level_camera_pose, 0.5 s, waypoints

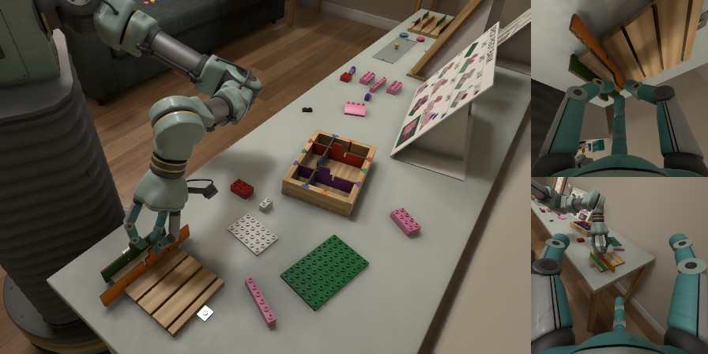R -524 390 319, 99 7 13, 11 26 -96, 142, tips 0 -82 147, 71 41 147, -71 41 147. L -195 572 425, -26 91 -33, 79 0 -61, 18, tips 0 17 147, 14 -9 146, -14 -8 146. Base. Camera 642, 2 68 73, 100 -3 0
R369597330599507513511526404142t500500500i500500500m500500500 L451643356474591467579500439018t500500500i500500500m500500500 B500500500

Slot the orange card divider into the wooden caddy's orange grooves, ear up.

L451646356474591467579500439018t500501500
